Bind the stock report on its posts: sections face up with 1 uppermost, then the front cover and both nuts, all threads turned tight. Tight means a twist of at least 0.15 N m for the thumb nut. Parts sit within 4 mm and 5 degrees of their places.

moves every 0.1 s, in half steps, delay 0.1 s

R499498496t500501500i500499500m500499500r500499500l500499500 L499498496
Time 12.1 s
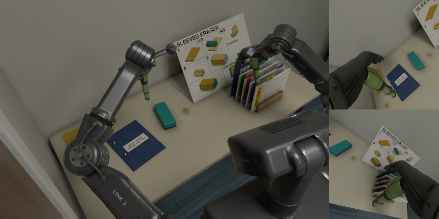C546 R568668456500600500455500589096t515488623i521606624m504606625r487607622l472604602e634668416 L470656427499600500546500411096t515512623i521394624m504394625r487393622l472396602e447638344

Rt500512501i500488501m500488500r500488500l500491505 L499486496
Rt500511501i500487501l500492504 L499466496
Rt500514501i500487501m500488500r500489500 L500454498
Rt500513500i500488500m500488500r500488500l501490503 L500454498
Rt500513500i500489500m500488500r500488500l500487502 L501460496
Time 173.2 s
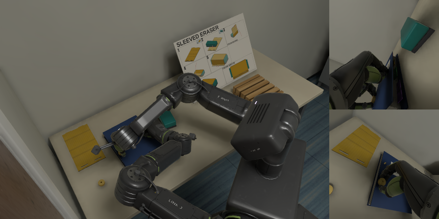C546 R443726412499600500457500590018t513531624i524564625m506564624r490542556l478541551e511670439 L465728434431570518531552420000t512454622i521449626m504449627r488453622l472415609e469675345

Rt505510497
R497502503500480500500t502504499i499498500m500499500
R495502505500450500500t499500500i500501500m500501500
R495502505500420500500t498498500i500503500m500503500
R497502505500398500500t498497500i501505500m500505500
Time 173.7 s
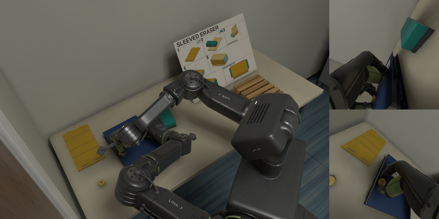C546 R442726412500600500430500571022t516528624i524565625m506564624r490543556l478541551e516670447 L465728434431570518531552420000t512454622i521449626m504449627r488453622l472415609e469675345

R499502504500388500500t498495499i500505500m500505500r500499502l500499502
R500502502500386500500t498495500m500504501r500498506l500499503e553520570
R500502500499396502500t498495500i500503501m500503501r500500505e543516552
R498500499499414502500r500499503l501499505
R498500499499444502500t499497500m500503501r500500502
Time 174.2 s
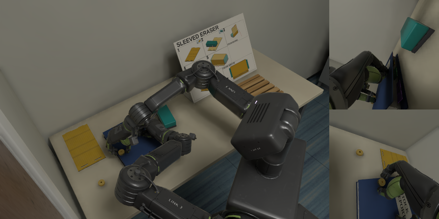C546 R442726413500600501401501485033t515522624i524571626m506569625r490541561l478540555e527674462 L465728434431570518531552420000t512454622i521449626m504449627r488453622l472415609e469675345

R498500499499474502500t499498500r500500503l500499504
Rm500503501r500500502l500499502
Rr500500502l500500502
R500500500t499500501r500500502
Rm500499500r500500502
Rt500501501
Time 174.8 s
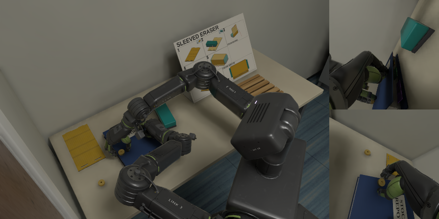C546 R442726413500600500404500474035t515521625i524571626m506571626r490541566l478539560e527676463 L465728434431570518531552420000t512454622i521449626m504449627r488453622l472415609e469675345

Rt500501500r500499501
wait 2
R502500500t500503500i500497500m500498500
Rt500506500i500493500m500494500
Rt500506500m500499500
Rt500506499i500493499m500499499
Rt500506500i500493500
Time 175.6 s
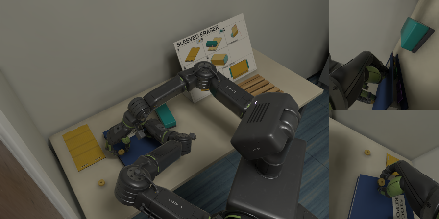C546 R442726413499600500404499473025t515527625i524564626m506571626r490540566l478539560e528676464 L465728434431570518531552420000t512454622i521449626m504449627r488453622l472415609e469675345

Ri500498500
Rt501504499i499497499m500497499
Rt502514496i498492497m500493498r500500498l500500498
R500502498t502522491i497487495m500489496r500500497l501500497
R500500498500510500500t503524491i498486495m500490496r500500497
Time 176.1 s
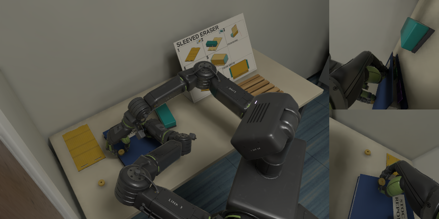C546 R442726413500600500404500473018t515531624i524564626m506564623r490540564l479539558e528676464 L465728434431570518531552420000t512454622i521449626m504449627r488453622l472415609e469675345

R498500500500524500500t503524491i498484495m500492498r500500497l501501497
R498500499500540500500i498483495m500494499r500500497
R498500499500552500500m500495499r500500497l500500498
R498500499502558500500t506523491r500500497l500500498
R498500500501560498500
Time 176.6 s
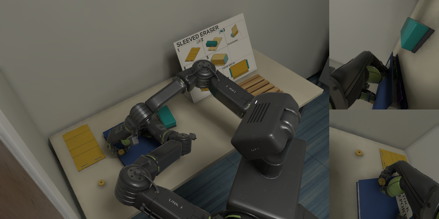C546 R442726413500600500401500512014t510532623i526562626m506561623r490540560l479540554e525671460 L465728434431570518531552420000t512454622i521449626m504449627r488453622l472415609e469675345

R498500500502556500500t510523492m499495498r500501497l500501498e478476466
R499500502502546500500
R499500502502530500500t512523492i495485494l500501498
Rt513523492r499501499
hold
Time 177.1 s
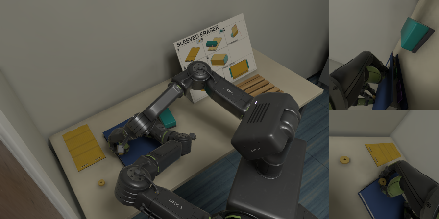C546 R442726412499600500410499544014t509532623i527561626m505562623r490541557l478541552e521668454 L465728434431570518531552420000t512454622i521449626m504449627r488453622l472415609e469675345

R500500500500500500500
Rt514524491i494485494r500501499
Ri494483493m500493497
hold
Rt515523491i494483493r500501499
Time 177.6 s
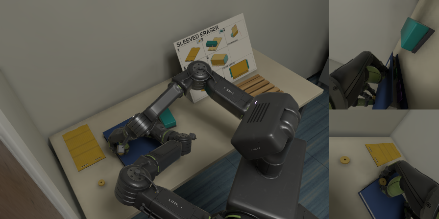C546 R443726412499600500410499543015t511532623i527562626m505562623r490542556l478541551e521668454 L465728434431570518531552420000t512454622i521449626m504449627r488453622l472415609e469675345

hold
hold
hold
hold
Rt512520493i495484494m501494498
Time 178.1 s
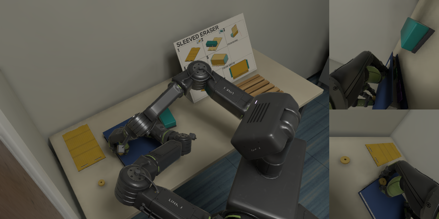C546 R443726412499600499410499543015t513532624i527562626m505562623r490543556l478541551e521668454 L465728434431570518531552420000t512454622i521449626m504449627r488453622l472415609e469675345

Rt505508498i497494498m501497499
Rt500499500i500501500m500501500
Rt500497500i500503500m500503500
R498500500t500496500i500505500m499505500
Rt501492500i499510499m500510501r500499504l500499502
Rt502492500i498507499m501506501l500498505
Rt503492500m502502501r500498507l500499504
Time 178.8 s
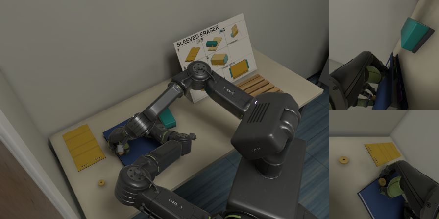C546 R442726412499600500410499544026t512527624i527568626m504568624r490542556l478541552e521668454 L465728434431570518531552420000t512454622i521449626m504449627r488453622l472415609e469675345

Rt503494501i498500500m501499501
Rr500500503l500500502
Ri499500500m500501500r500500504l501499504
Rt500509499i499497500m500497499r500500502l501499503
Rt501517497i499493499m500494498r500500498l501500499
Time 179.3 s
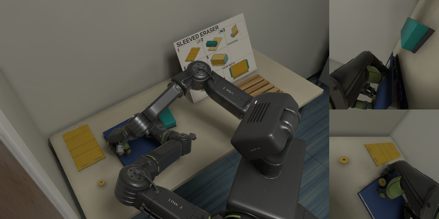C546 R442726412499600500410499544036t516520624i524572625m506571625r490541564l478540557e521668454 L465728434431570518531552420000t512454622i521449626m504449627r488453622l472415609e469675345

Rt501522495i499491498m500492498r500500498l501500498
R500496500t501512497i500495499m500496499r500500498
R498490500t500499500i500502500m500503501r500500501l500500501
R496480501t499492501i501506501m500506501r500500502l500500502
R498474500t499490502i500506501m500507502
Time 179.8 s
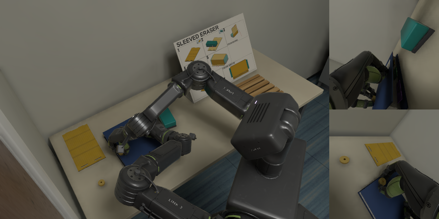C546 R443725412499600500410499544022t516529623i523567624m506567624r490541564l479539557e521667454 L465728434431570518531552420000t512454622i521449626m504449627r488453622l472415609e469675345

R500472500t499492501r500500502l500500502
R500470498
R490474482500496500500t500499500
R479482462501488498500
R469486444501480498500
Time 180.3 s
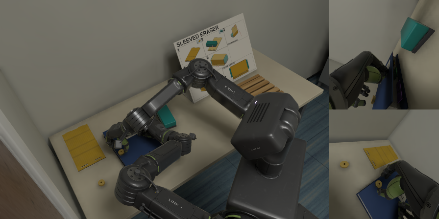C546 R441718410499600500409499541036t515521624i523572625m506572626r490541566l479539560e520664450 L465728434431570518531552420000t512454622i521449626m504449627r488453622l472415609e469675345

R462488433501474498500
R459502438500466498500
R459516446500458500500
R464528451498458500500
R472532449498464500500
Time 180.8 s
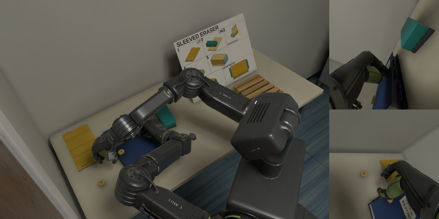C546 R431719394501600501401501512036t515521624i523572625m506572626r490541566l479539560e512670440 L465728434431570518531552420000t512454622i521449626m504449627r488453622l472415609e469675345

R477530452499474502500
R482526457499482502500
R489526472499488502500
R496530484
R499520494500498500500
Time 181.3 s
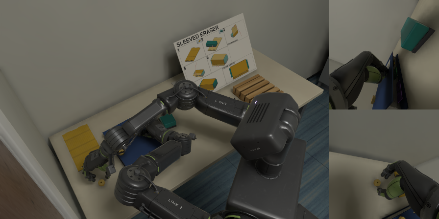C546 R426727383500600500400500492036t515521624i523572625m506572626r490541566l479539560e508676435 L465728434431570518531552420000t512454622i521449626m504449627r488453622l472415609e469675345

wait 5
R500498502
hold
R500498500
hold
hold
hold
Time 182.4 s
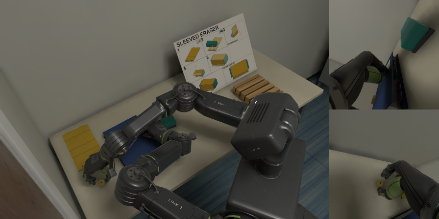C546 R425729383501600500400501491036t515521624i523572625m506572626r490541566l479539560e508676434 L465728434431570518531552420000t512454622i521449626m504449627r488453622l472415609e469675345

R500504500
R499508502
R499510502
R500508500
R500508500
R500508500
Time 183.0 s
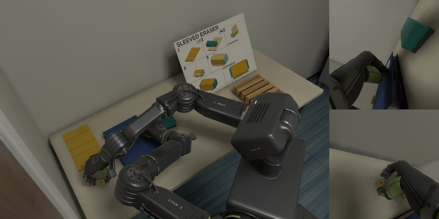C546 R425731383501600500400501491036t515521624i523572625m506572626r490541566l479539560e507678434 L465728434431570518531552420000t512454622i521449626m504449627r488453622l472415609e469675345

R500510500
R502510500
R502508500
R500508500
R500510502
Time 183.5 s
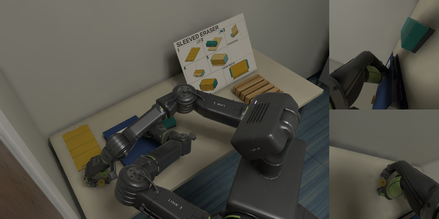C546 R425733383501600500400501491036t515521624i523572625m506572625r490541566l479539560e507679435 L465728434431570518531552420000t512454622i521449626m504449627r488453622l472415609e469675345

R500498500
Rm501501500
hold
hold
hold
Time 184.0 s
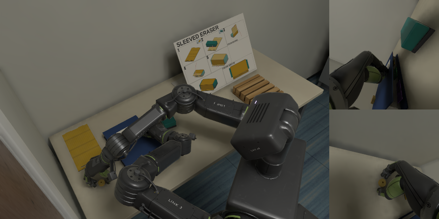C546 R425733383501600500400501491036t515521624i523572625m507573625r490541566l479539560e507679434 L465728434431570518531552420000t512454622i521449626m504449627r488453622l472415609e469675345

hold
Rt500505500i500495500m500494500
R502498501m500490500
Rt500505500i500495500m500495500
Rt500505500i500495500m500495500
Rt500504500i500495500
Rt500501500i500499500m499499500
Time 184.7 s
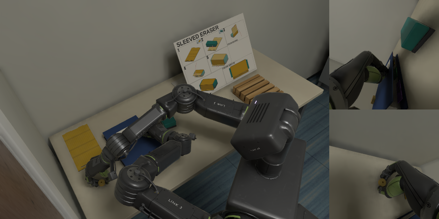C546 R425733383501600501400501491022t515528624i523565625m507565625r490541566l479539560e507679435 L465728434431570518531552420000t512454622i521449626m504449627r488453622l472415609e469675345

Rt500505498i500498499m499497498r500500499l500500499
Rt501511497i500496499m499495498r500500497l500500497
Rt501514496i499494498m500494497l501500497
Rm500494498r500500497
Ri499494498m500493498r500500497l501501498
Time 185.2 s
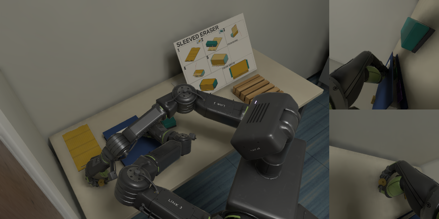C546 R425733383501600501400501491018t516530624i523563625m506563625r490541563l479539557e507679435 L465728434431570518531552420000t512454622i521449626m504449627r488453622l472415609e469675345

Rl501500498
Rt500512497r500500497l500500498
R500498500r500500497l500500498
R500490500
R500482500r500501497l500501498
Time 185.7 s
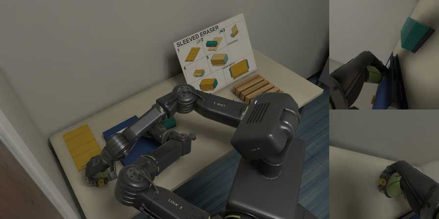C546 R425732383501600500400501491018t515530624i524563625m506563625r490540559l479540554e507678435 L465728434431570518531552420000t512454622i521449626m504449627r488453622l472415609e469675345

R500474500
R501470504
R503468522r499501499l500501499
R506468544498502500500
R509466564
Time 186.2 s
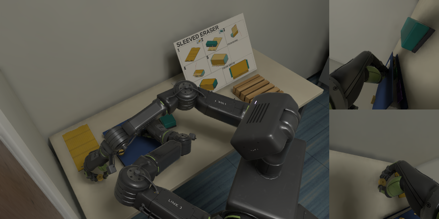C546 R425726386501600500400501491018t515530624i524563625m506563625r490542557l478541552e508676436 L465728434431570518531552420000t512454622i521449626m504449627r488453622l472415609e469675345

R509462576498502500500r500501499
R509462584498502500500
R510466590498502499500
R512476588498504499500
R513484581500504500500
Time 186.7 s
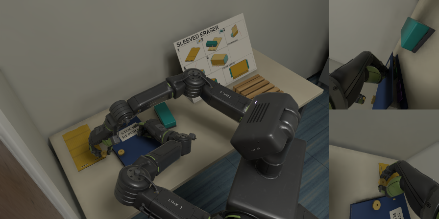C546 R429716410501600498400500494018t515530624i524563625m506563625r490543556l478541551e518673452 L465728434431570518531552420000t512454622i521449626m504449627r488453622l472415609e469675345

R511496573502504500500
R509504564502506500500
R506510552502506501500
R504514542502504501500
R502520526t499512496m500493497
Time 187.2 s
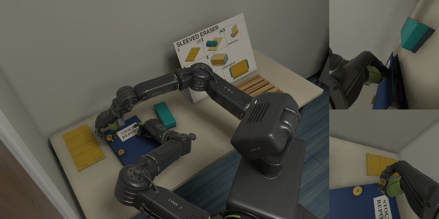C546 R431718427500600499400500499018t515530624i524563625m506563625r490543556l478541551e524675460 L465728434431570518531552420000t512454622i521449626m504449627r488453622l472415609e469675345

R501520512
R500512502
hold
hold
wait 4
R500500498
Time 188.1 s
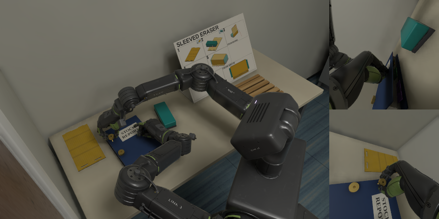C546 R431721428500600500400500499017t515530624i524563625m506563625r490543556l478541551e524676461 L465728434431570518531552420000t512454622i521449626m504449627r488453622l472415609e469675345

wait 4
R500502498
R500506498
R500506500
R500506500
R500506500
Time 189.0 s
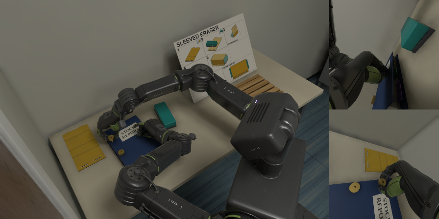C546 R431722428500600500400500499017t515530624i524563625m506563625r490543556l478541551e524677461 L465728434431570518531552420000t512454622i521449626m504449627r488453622l472415609e469675345

R500506500
R500504500
R500506498
R500506498
R500506500
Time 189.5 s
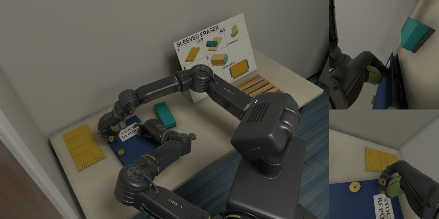C546 R431724428500600500400500499017t515530624i524563625m506563625r490543556l478541551e524678461 L465728434431570518531552420000t512454622i521449626m504449627r488453622l472415609e469675345

R502504500
R502506500
R500506500
R500498500
hold
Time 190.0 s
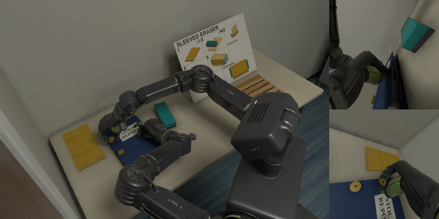C546 R431725428499600500400499499017t515530624i524562625m506563625r490543556l478541551e524678461 L465728434431570518531552420000t512454622i521449626m504449627r488453622l472415609e469675345

hold
hold
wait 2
R500498498502524500500
R500498498502548500500t501511498
R500500498501566498500
